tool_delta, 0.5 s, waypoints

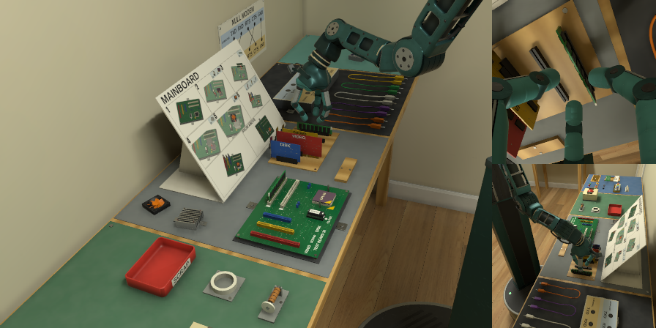R 152 655 1260, 0 100 -1, 99 0 15, 33, tips 0 -24 152, 22 13 153, -21 12 153. Base. Camera 723, -4 54 84, 100 7 0

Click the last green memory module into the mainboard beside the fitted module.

R503503511500501508501t500500500i500500500m500500500 B500500500
